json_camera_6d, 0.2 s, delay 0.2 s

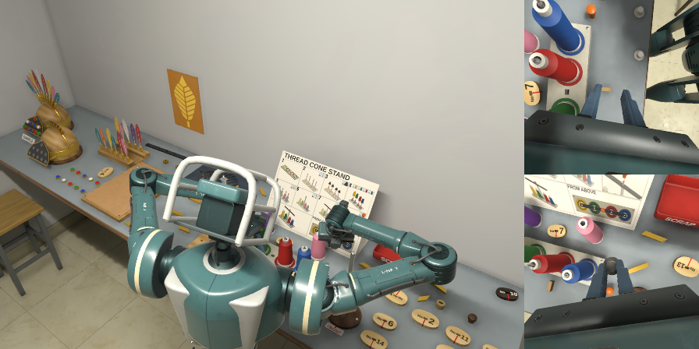R 242 231 1439, 9 49 86, 99 6 -14, 17. L -18 266 1465, 33 90 29, -69 44 -58, 34. Base. Camera 1204, -2 -82 -58
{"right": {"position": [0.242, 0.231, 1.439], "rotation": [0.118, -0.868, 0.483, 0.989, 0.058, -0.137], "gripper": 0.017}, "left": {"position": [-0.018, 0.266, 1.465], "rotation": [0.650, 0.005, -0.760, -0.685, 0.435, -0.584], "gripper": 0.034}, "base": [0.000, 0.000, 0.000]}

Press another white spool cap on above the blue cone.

{"right": {"position": [0.145, 0.236, 1.428], "rotation": [0.257, -0.853, 0.454, 0.954, 0.149, -0.261], "gripper": 0.000}, "left": {"position": [0.012, 0.368, 1.420], "rotation": [0.502, 0.084, -0.861, -0.826, 0.342, -0.448], "gripper": 0.034}, "base": [0.000, 0.000, 0.000]}
